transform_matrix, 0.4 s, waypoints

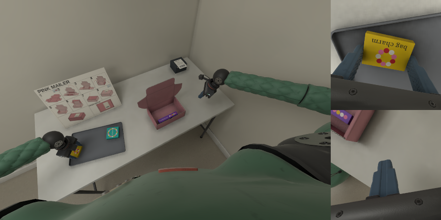R 617 -376 160, 17 30 -94, 88 -48 0, 0. L 473 473 28, 0 0 -100, 94 -33 0, 69. Base. Camera 127 -15 880, 51 -12 -85, -23 -97 0
right matrix: 0.453 0.876 0.168 0.617 0.824 -0.483 0.296 -0.376 0.340 0.004 -0.940 0.160; gripper: 0.000
left matrix: 0.334 0.943 -0.003 0.473 0.943 -0.334 0.000 0.473 -0.001 -0.003 -1.000 0.028; gripper: 0.069
base: 0.000 0.000 0.000

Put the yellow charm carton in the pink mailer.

right matrix: 0.453 0.876 0.168 0.616 0.824 -0.483 0.297 -0.375 0.341 0.004 -0.940 0.160
left matrix: 0.393 0.920 0.004 0.483 0.920 -0.393 -0.001 0.434 0.001 0.004 -1.000 0.098; gripper: 0.067
